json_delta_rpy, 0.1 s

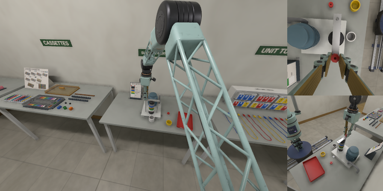R 858 330 247, 0 0 -100, -100 8 0, 27. Camera 67 224 834, 80 13 -58, 16 -99 0

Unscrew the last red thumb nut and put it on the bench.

{"arm": {"rotation": {"roll": 0.0, "pitch": 0.0, "yaw": 8.9}, "grip": 0.09}}
